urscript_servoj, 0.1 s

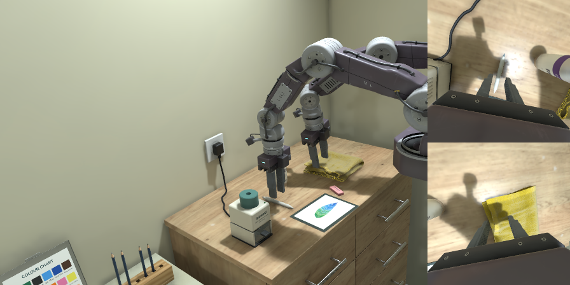R joints -28 73 55 -13 57 33, 508 -8 57, 1 -21 -98, 4 -98 21, 51. L joints 8 63 81 0 36 -6, 501 249 50, 0 0 -100, 4 -100 0, 33. Torso joints 767. Camera -308 1177 762, 70 -60 -39, -68 -72 -12
servoj([-0.4859, 1.2811, 0.9629, -0.2302, 0.9977, 0.5807]) # right
rq_move(138) # right
servoj([0.1384, 1.0930, 1.4194, 0.0021, 0.6313, -0.0986]) # left
rq_move(180) # left
set_torso([0.767])

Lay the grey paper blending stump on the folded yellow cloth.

servoj([-0.4559, 1.1392, 1.1122, -0.2151, 0.9746, 0.5446]) # right
servoj([0.1373, 1.1493, 1.3997, -0.0017, 0.5872, -0.1100]) # left
